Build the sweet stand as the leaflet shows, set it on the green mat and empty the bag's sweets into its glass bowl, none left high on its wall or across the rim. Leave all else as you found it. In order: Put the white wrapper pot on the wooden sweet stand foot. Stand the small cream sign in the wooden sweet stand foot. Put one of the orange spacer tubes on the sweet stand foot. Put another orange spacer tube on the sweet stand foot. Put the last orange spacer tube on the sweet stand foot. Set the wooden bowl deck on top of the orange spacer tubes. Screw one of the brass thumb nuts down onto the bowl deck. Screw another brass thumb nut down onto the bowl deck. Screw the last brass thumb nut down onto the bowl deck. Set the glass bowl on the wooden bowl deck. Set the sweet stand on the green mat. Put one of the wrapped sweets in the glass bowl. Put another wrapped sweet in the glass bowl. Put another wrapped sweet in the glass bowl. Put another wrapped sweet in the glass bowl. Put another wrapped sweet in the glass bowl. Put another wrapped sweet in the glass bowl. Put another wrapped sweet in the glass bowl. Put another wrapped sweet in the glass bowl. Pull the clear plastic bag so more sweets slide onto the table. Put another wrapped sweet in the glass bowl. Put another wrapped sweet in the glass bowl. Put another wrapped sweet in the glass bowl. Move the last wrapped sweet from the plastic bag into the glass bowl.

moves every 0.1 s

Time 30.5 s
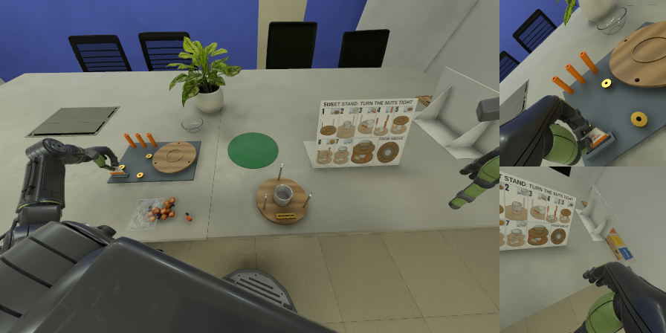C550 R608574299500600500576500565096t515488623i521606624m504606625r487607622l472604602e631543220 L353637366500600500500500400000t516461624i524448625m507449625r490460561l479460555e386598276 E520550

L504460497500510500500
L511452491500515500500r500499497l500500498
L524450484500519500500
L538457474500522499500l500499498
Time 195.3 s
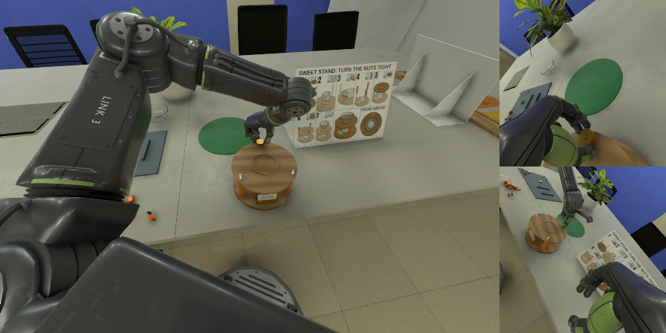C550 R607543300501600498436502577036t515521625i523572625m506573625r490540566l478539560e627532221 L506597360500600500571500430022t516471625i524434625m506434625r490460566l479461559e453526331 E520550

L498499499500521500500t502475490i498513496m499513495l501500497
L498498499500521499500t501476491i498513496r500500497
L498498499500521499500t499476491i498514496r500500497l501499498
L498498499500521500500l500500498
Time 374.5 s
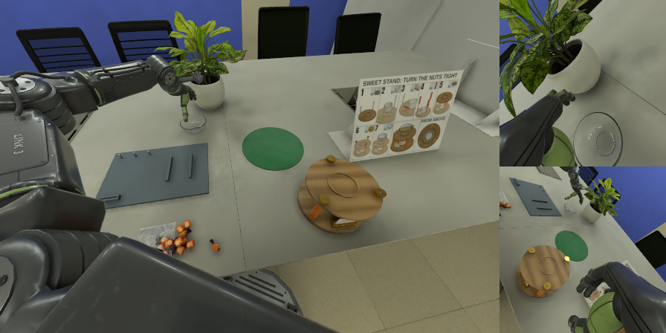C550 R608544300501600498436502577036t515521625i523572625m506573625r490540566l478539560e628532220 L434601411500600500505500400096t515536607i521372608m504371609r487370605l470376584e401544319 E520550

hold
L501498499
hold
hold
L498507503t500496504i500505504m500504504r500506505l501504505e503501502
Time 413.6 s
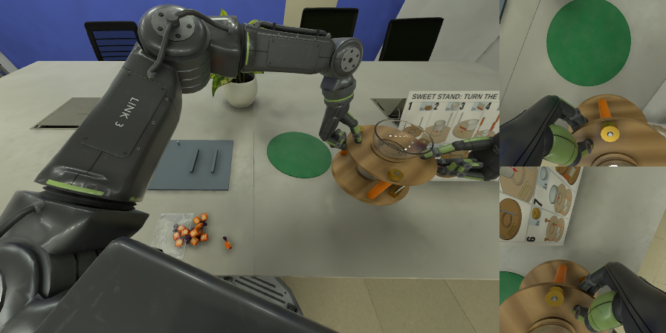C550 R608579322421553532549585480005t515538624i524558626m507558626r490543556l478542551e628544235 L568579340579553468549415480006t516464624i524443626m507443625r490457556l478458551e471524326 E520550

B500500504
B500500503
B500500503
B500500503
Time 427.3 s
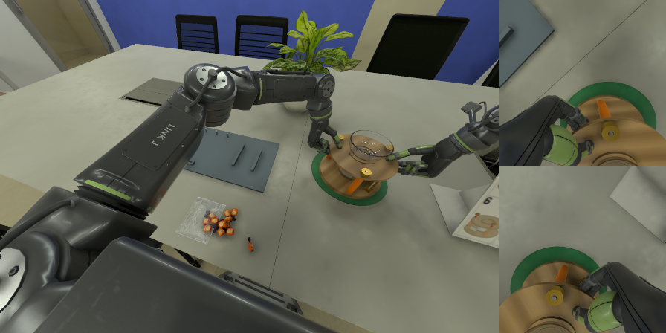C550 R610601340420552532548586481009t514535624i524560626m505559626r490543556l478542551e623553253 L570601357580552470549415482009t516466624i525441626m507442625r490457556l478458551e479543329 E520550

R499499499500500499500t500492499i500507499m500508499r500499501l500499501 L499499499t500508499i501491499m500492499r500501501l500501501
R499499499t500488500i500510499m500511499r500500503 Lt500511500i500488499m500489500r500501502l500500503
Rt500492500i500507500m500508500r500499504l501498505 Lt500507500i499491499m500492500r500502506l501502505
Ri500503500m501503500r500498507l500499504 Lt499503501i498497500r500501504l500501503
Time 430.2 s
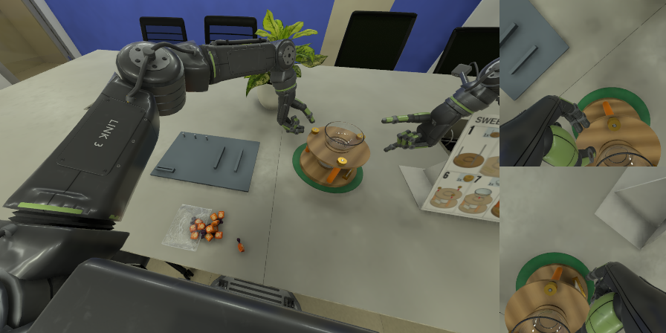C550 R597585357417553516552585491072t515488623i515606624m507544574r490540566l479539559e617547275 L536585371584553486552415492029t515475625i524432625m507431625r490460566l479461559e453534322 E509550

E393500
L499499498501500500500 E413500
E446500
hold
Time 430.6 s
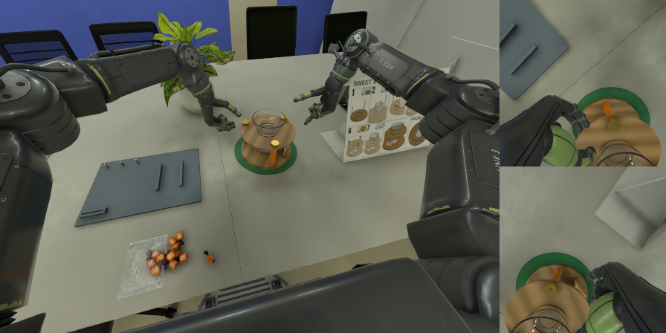C550 R541585385417553482551585512072t515488623i515606624m507544574r490540566l479539559e592547318 L480585374583553519551415512029t515475625i524432625m507431625r490460566l479461559e422534298 E486550

hold
hold
hold
hold
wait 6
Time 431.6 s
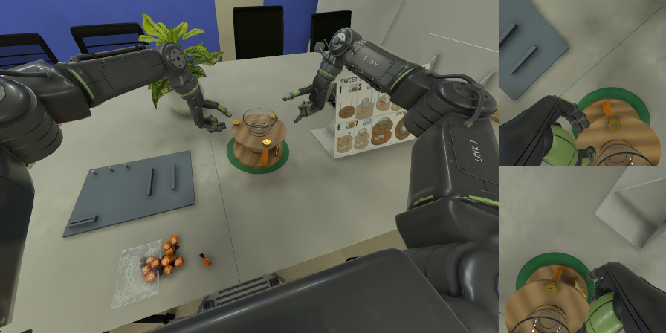C550 R536585387418553480551585513072t515488623i515606624m507544574r490540566l479539559e589547321 L475585373582553522551415513029t515475625i524432625m507431625r490460566l479461559e420534295 E484550

R501501484500508497500t500509502i500492502 L489493492500507502500
R503505469501517493500t500516501i500484500 L479487485499515505500
R504506457501524491500t500516499i500484498 L471482478499522508500
R502507453500528490500t500511495i500488493 L468481475500526510500
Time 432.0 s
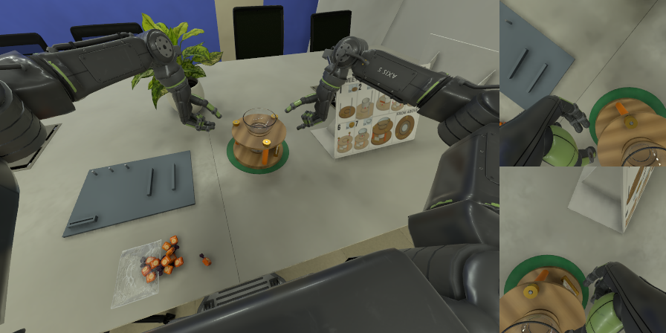C550 R538588375421561502561579499048t515504624i515589623m507544574r490540566l479539559e601547312 L466580366580560502560420501029t515475625i524432625m507431625r490460566l479461559e417532293 E484550

R499508452499531489500t500509489i501487483 L465480475502530512500
R496510451497535487500t501511484i501489485e512494486 L464480474503534513500e492483490
R493510452494537487500t501511487i501490490 L464480473504535513500e489480487
R490510453492537488500t501513492i501491498 L465480473506536513500e484480483
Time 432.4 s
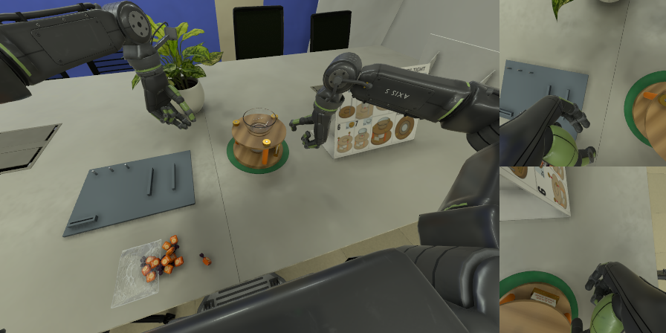C550 R537593356443574535564567462028t516517608i516575608m507544574r490540566l479539559e608545306 L450573354560575470566433465029t515475625i524432625m507431625r490460566l479461559e412525289 E484550

R486510456491537489500t501510497i501495500 L467480473508536512500e479482479
R484511458490537489500t501504499i501495500 L468480472509537511500e475484475
R481510460488537491500 L469480472510537509500e471486471
R479510463487537493500t500499500i500498500 L469481472512536508500
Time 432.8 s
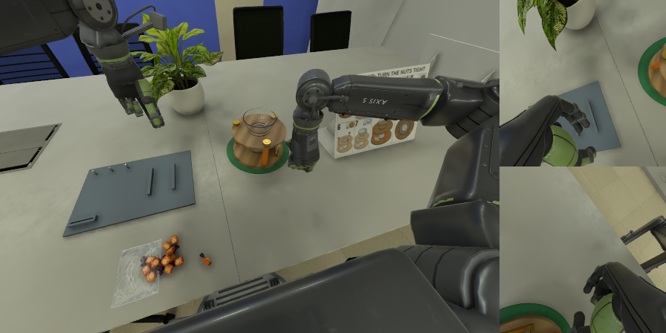C550 R532599339477586545539550423019t517523606i517569608m507544574r490540566l479539559e600542313 L436565342526587458545451426029t515475625i524432625m507431625r490460566l479461559e401517278 E484550

R477511465487537495500t500501500 L469481472513535506500
R475511467486537497500t500503500 L468481471513535504500
R473511468486537499500t500501499i501497499 L467481470513536502500
R471511470486538501500t500502500i500500499 L466480469514536500500e463514452
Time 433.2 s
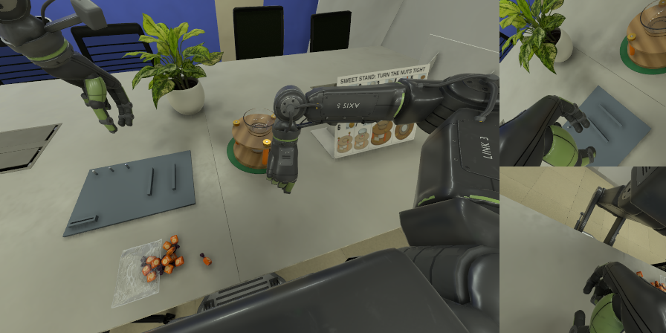C550 R522604325503595532493532406016t517525606i518567607m507544574r490540566l479539559e591543320 L421558329501595470501470405029t515475625i524432625m507431625r490460566l479461559e384519260 E484550

R468511471486537503500i500501500 L465480468514536499500e466519450
R466512472487537505500 L463479467514536497500e470525452
R463512474488537506500 L461479467512534495500e476527456
R461512475489536508500 L461480467511532494500
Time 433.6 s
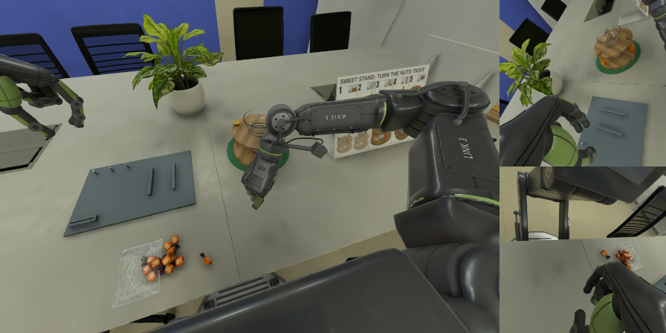C550 R507610313508599510442513420015t517526606i517569608m507544574r490540566l479539559e588547322 L405550316496600492452490413029t515475625i524432625m507431625r490460566l479461559e372528239 E484550

R464511478491531509500e496508502 L466482471509528495500
R470509483493524508500 L473486477506521496500
R479505490496516506500 L483490485503513497500
R491502495 L493495493501506498500
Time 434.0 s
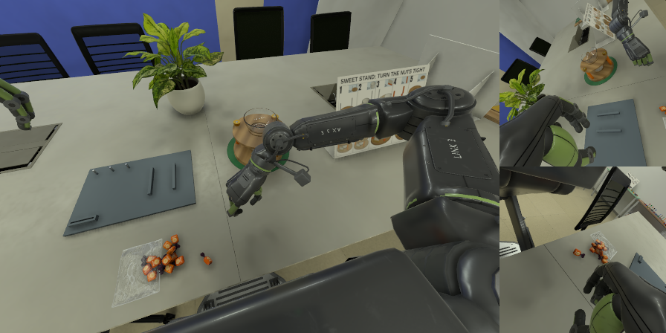C550 R496613306501600500419501441015t517526606i517569608m507544574r490540566l479539559e586549324 L395545308500600501430501428029t515475625i524432625m507431625r490460566l479461559e368535231 E484550

hold
hold
hold
hold
R501500500 L502499500
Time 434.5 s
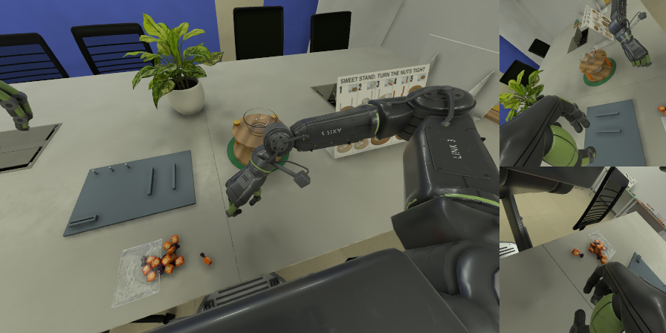C550 R496613306500600500419500441015t517526606i517569608m507544574r490540566l479539559e586549324 L395545308501600501430501429029t515475625i524432625m507431625r490460566l479461559e368535230 E484550

R502500501 L504499501
hold
hold
hold
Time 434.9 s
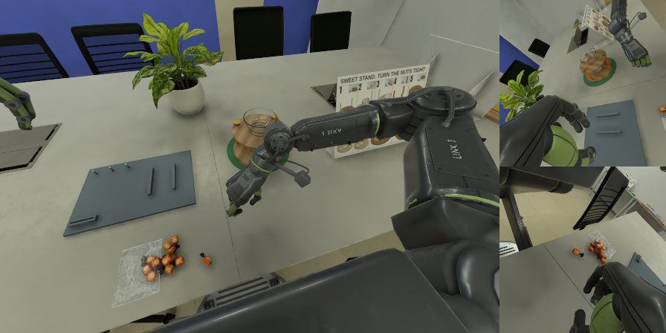C550 R496614306500600500419500441015t517526606i517569608m507544574r490540566l479539559e587550323 L396545309500600501430501429029t515475625i524432625m507431625r490460566l479461559e368535231 E484550

hold
B496502507
B486507521
B473514539
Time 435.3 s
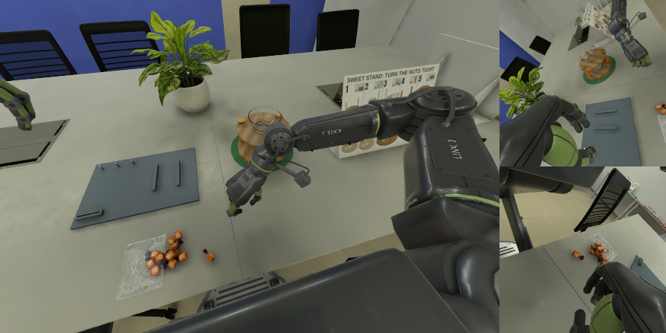C551 R496614305500600499419500441015t517526606i517569608m507544574r490540566l479539559e588549321 L396545308500600500430500429029t515475625i524432625m507431625r490460566l479461559e368535232 E484550

B463518554
B457520561
L499499498500500500500 B457520562
B463518554
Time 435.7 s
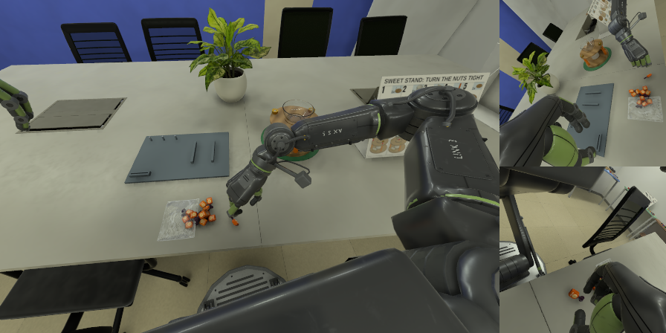C550 R496613306501600501419501441015t517526606i517569608m507544574r490540566l479539559e590550325 L396545308501600501430501429029t515475625i524432625m507431625r490460566l479461559e370535237 E484550

L504500505 B472514542
R503501504 B484508523
hold
hold
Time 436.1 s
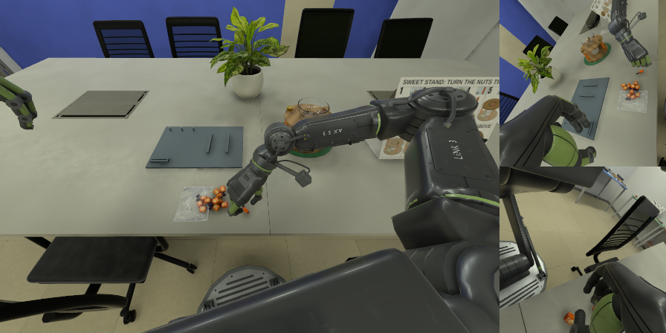C550 R497613307500600501419501441015t517526606i517569608m507544574r490540566l479539559e587550325 L396545309500600501430501429029t515475625i524432625m507431625r490460566l479461559e369535233 E484550

hold
hold
hold
hold
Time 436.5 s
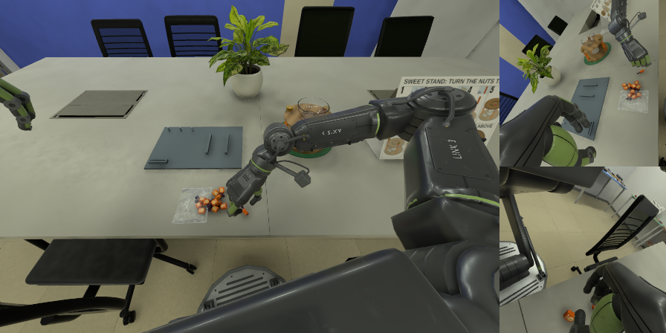C550 R496613306500600500419500441015t517526606i517569608m507544574r490540566l479539559e587550323 L396545308500600500430500429029t515475625i524432625m507431625r490460566l479461559e369535231 E484550

hold
R501500500500501500500
hold
R501499500
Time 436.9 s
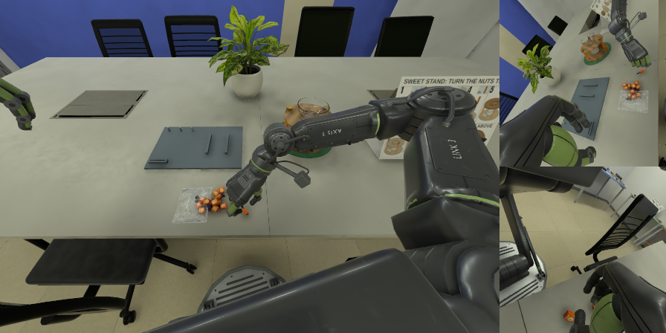C550 R496614306500600500419500442015t517526606i517569608m507544574r490540566l479539559e587550323 L396545309500600500430500429029t515475625i524432625m507431625r490460566l479461559e368535231 E484550

R501503499
R500510499
R500515499
R500516499
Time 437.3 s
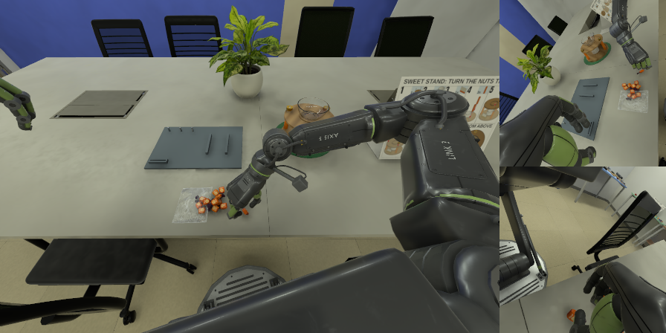C550 R496618306501600500419500442015t517526606i517569608m507544574r490540566l479539559e586552324 L396545309500600500430500429029t515475625i524432625m507431625r490460566l479461559e368535231 E484550

R500511499
R501505498
R501500499
hold
hold
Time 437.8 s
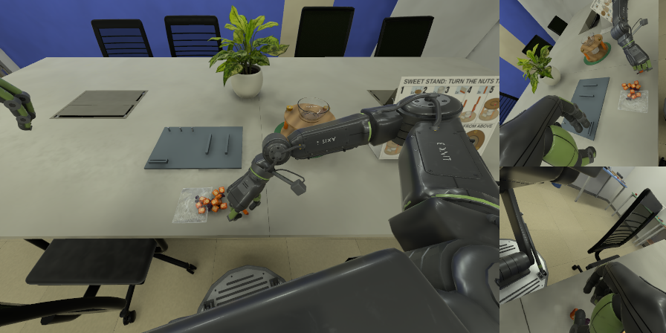C550 R496621306501600500419500442015t517526606i517569608m507544574r490540566l479539559e585553324 L396545309500600500430500429029t515475625i524432625m507431625r490460566l479461559e368535231 E484550

R494499509500495501500
R485500519500490501500
R477500529500484500500
R473500535500480500500
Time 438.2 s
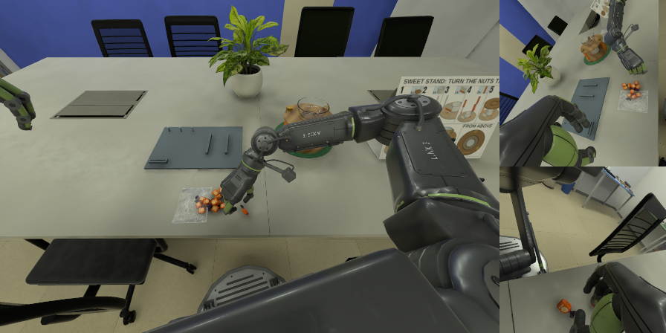C550 R490621314500600500428500431015t517526606i517569608m507544574r490540566l479539559e577556328 L396545309500600500430500429029t515475625i524432625m507431625r490460566l479461559e368535231 E484550

R472499535500479500500
R475499532500480500500
R480499525501485500500
R486499519501490500500
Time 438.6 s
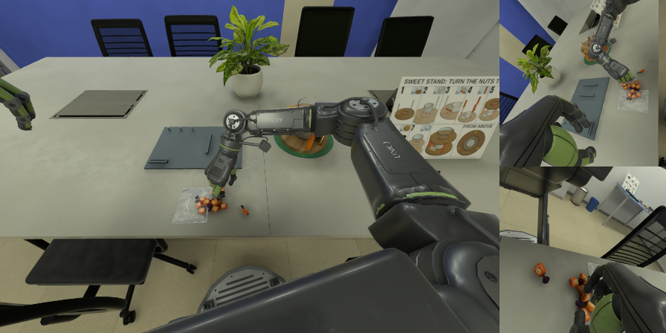C550 R479621327500600499450500413015t517526606i517569608m507544574r490540566l479539559e558559331 L396545308500600500430500429029t515475625i524432625m507431625r490460566l479461559e369535231 E484550

R493499511501495500500
hold
hold
hold
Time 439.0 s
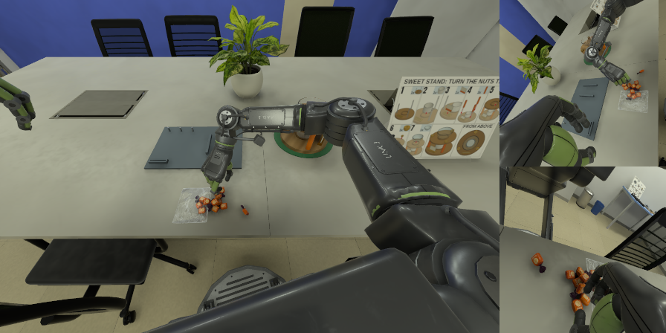C550 R477621330500600500454500411015t517526606i517569608m507544574r490540566l479539559e554559332 L396545308500600500430500429029t515475625i524432625m507431625r490460566l479461559e369535231 E484550

R499500504500515500500t500498500i500501500
R497501508500530500500
R497501510500535500500
R497500509500535501500
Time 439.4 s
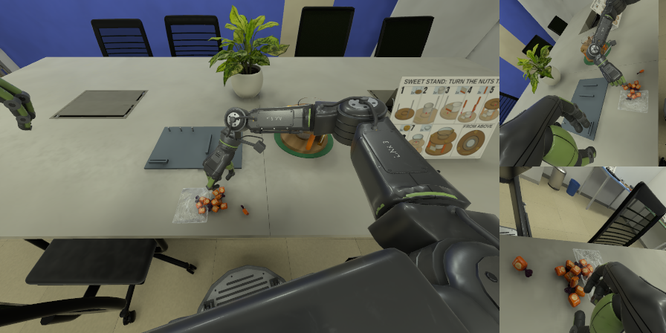C550 R475621333501600500427500432017t517524606i517569608m507544574r490540566l479539559e560558331 L396545308500600500430500429029t515475625i524432625m507431625r490460566l479461559e369535231 E484550

R497500509501535501500
R497500508501533500500
R498499505500520500500
R500499502500507501500
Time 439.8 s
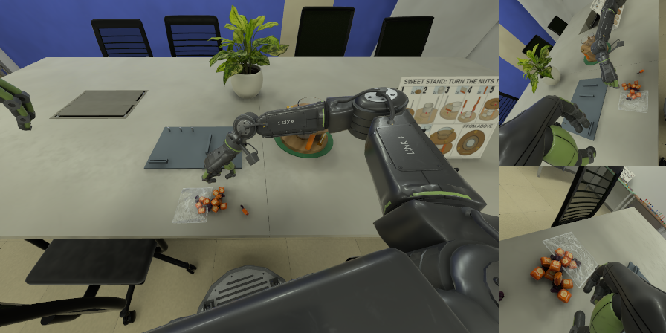C550 R474622336500600500405500469018t517524606i517570608m507544574r490540566l479539559e566553331 L396545308500600500430500429029t515475625i524432625m507431625r490460566l479461559e369535231 E484550

hold
R501499499500500500500
hold
hold
R501500499
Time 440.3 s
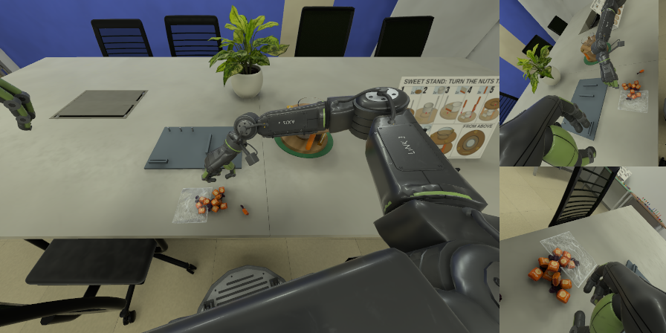C550 R473622337500600500405500470018t517524606i517570608m507544574r490540566l479539559e566553331 L396545308500600500430500429029t515475625i524432625m507431625r490460566l479461559e369535231 E484550

R501502499
R501504500
R501504500
R501504499
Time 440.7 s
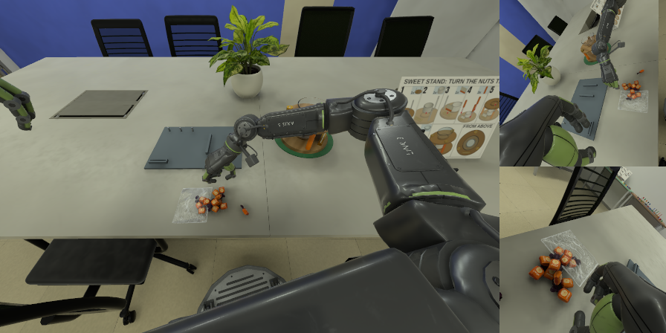C550 R473623337500600500405500470018t517524606i517570608m507544574r490540566l479539559e566554331 L396545308500600500430500429029t515475625i524432625m507431625r490460566l479461559e369535231 E484550

R501504499
R501504500
R501504500
R501504499
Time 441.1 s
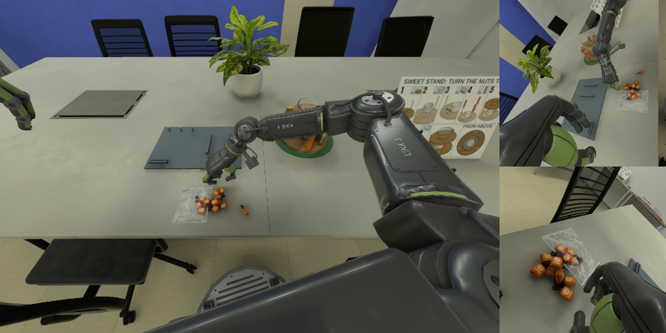C550 R474625337500600500405500470018t517524606i517570608m507544574r490540566l479539559e566556331 L396545308500600500430500429029t515475625i524432625m507431625r490460566l479461559e369535231 E484550

R501504499
R501504499
R501504499
R501504499
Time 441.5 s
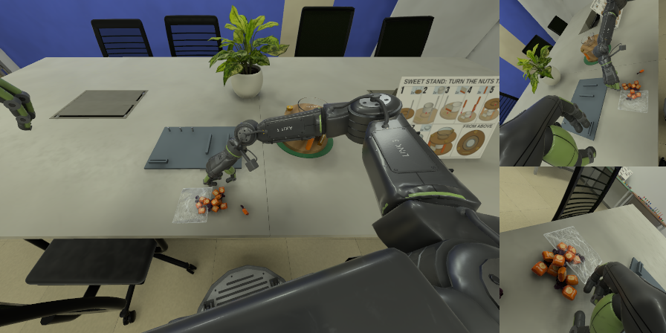C550 R473628337500600500405500470018t517524606i517570608m507544574r490540566l479539559e565557331 L396545308500600500430500429029t515475625i524432625m507431625r490460566l479461559e369535231 E484550

R501504500
R501505500
R501505499
R501504499
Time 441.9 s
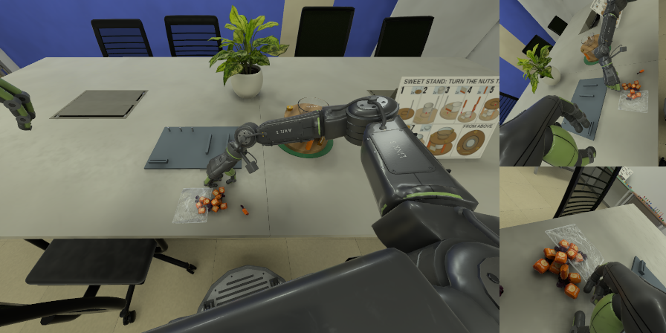C550 R473630337500600500405500470018t517524606i517570608m507544574r490540566l479539559e565558331 L396545308500600500430500429029t515475625i524432625m507431625r490460566l479461559e369535231 E484550

R501504500
R501504500
R501499499
R502498499i499501501
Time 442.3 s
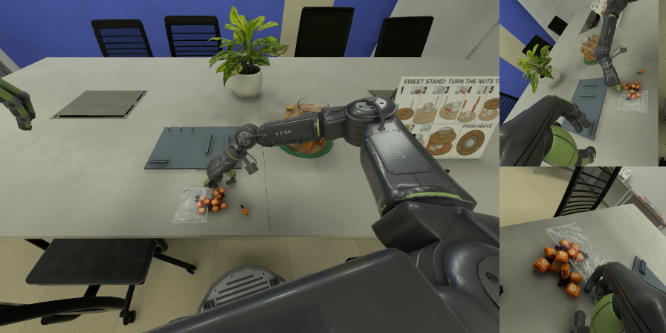C550 R473631337500600500405500470017t517524606i517569607m507544574r490540566l479539559e565559331 L396545308500600500430500429029t515475625i524432625m507431625r490460566l479461559e368535231 E484550

R501499500
hold
hold
hold
R503499494i500501501
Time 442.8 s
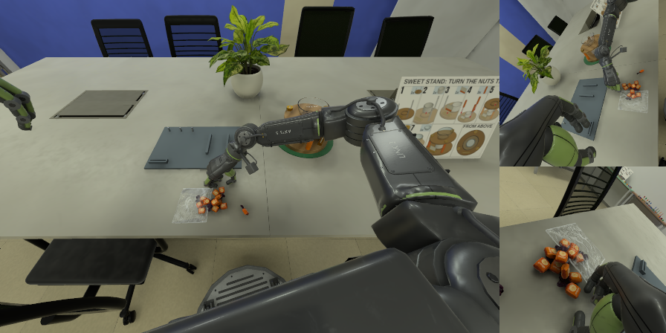C550 R473631337500600500405500470018t517524606i517570607m507544574r490540566l479539559e565558331 L396545308500600500430500429029t515475625i524432625m507431625r490460566l479461559e369535231 E484550

R505498488
R506498486
R505499487
R503499491
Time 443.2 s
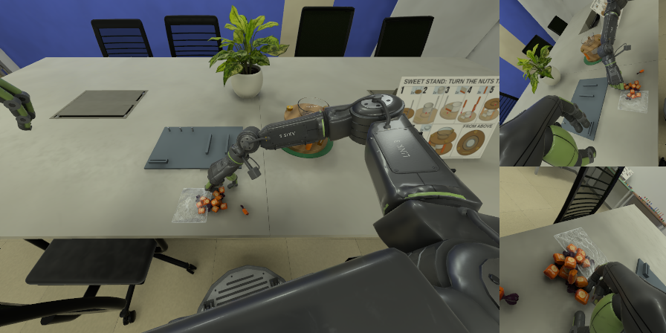C550 R475630332500600500405500470018t517524606i517570608m507544574r490540566l479539559e567557330 L396545308500600500430500429029t515475625i524432625m507431625r490460566l479461559e369535231 E484550

R502499496
hold
hold
Ri500500499
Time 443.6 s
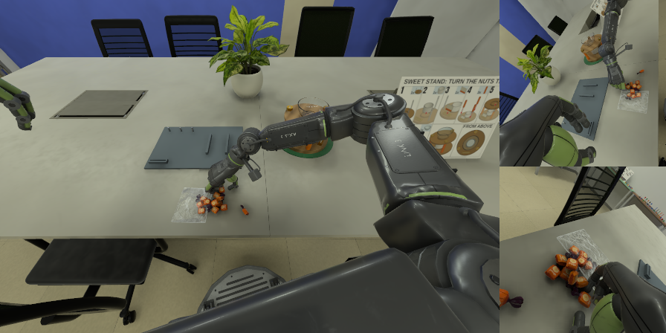C550 R475630331500600500405500470018t517524606i517570608m507544574r490540566l479539559e567556330 L396545308500600500430500429029t515475625i524432625m507431625r490460566l479461559e369535231 E484550

R501499500500502500500t500505500i500495499
R500500500500505500500
R499500499500506500500
R500500499i500495500
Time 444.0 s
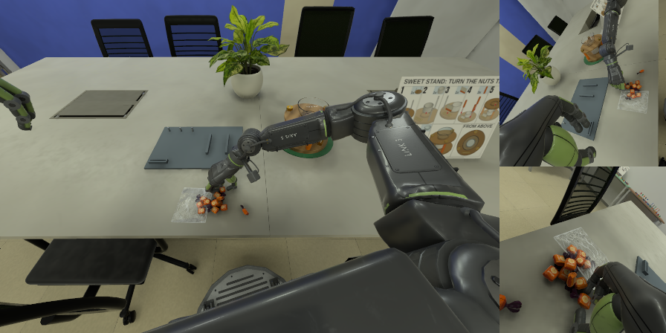C550 R475631331500600500403500475012t517528606i517566607m507544574r490540566l479539559e567555330 L396545308500600500430500429029t515475625i524432625m507431625r490460566l479461559e369535231 E484550

hold
Rt500501500i500496500
Rt500502500i500496500
Rt500503500i500495500
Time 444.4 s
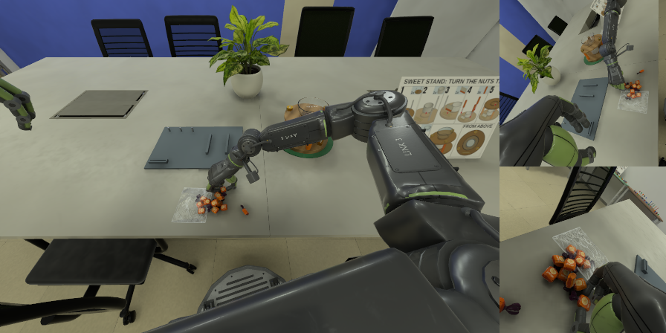C550 R475631331500600500403500476008t517530606i518562607m507544574r490540566l479539559e567555330 L396545308500600500430500429029t515475625i524432625m507431625r490460566l479461559e369535231 E484550

Rt500500499i500499500
Rt500501499i500498499m500500497r500500498l500501498
R501496499r500500497l501500497
R501487499t501504499i501497499m500500497l501500497
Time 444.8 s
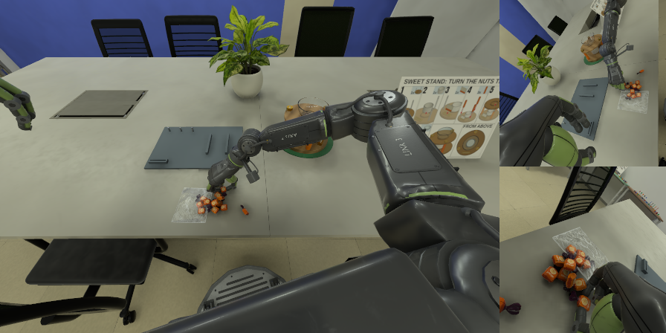C550 R475630331500600500403500476008t517530606i518561608m507544572r490540564l479539558e567555330 L396545308500600500430500429029t515475625i524432625m507431625r490460566l479461559e369535231 E484550

R501477500500501501500t501503499m500500497r500500497l501500498
R502472501500503500500m500500497r500500497l500501498
R505467503500505500500t500502499m500500497
R511457508500508500500r499501498l500501498
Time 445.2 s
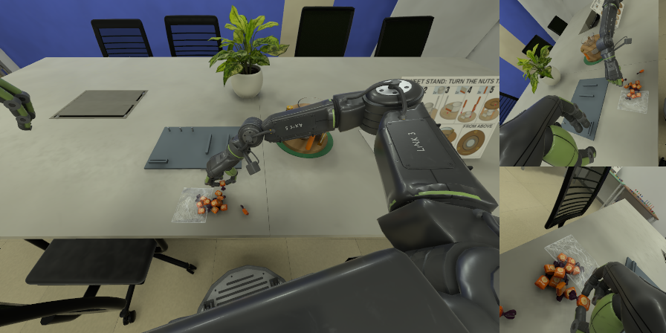C550 R476619331500600500402500480007t518531606i518561608m507544569r490540561l479540555e570548329 L396545308500600500430500429029t515475625i524432625m507431625r490460566l479461559e369535231 E484550

R519450516500512500500
R528450523500514500500m500500499
R535455528500515500500
R539460533500516500500
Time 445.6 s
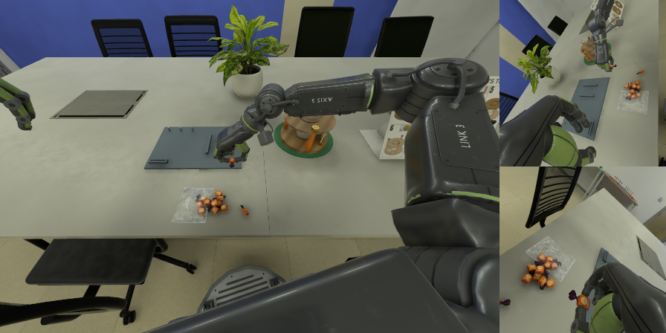C550 R487599341500600500400500500006t518531606i518561608m507544567r490541560l479541554e583538324 L396545308500600500430500429029t515475625i524432625m507431625r490460566l479461559e369535231 E484550

R542465536500517499500
R545470537500518499500
R547474539500518500500
R548477540500519500500e520494484
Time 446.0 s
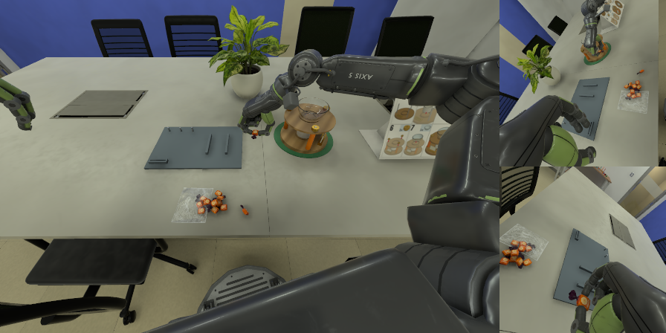C550 R503587355500600500403500523006t518531606i518561608m507544567r490541560l479541554e595535316 L396545308500600500430500429029t515475625i524432625m507431625r490460566l479461559e368535231 E484550

R548480540500518499500
R548483541500518499500
R549486541500518499500
R549488541500518499500
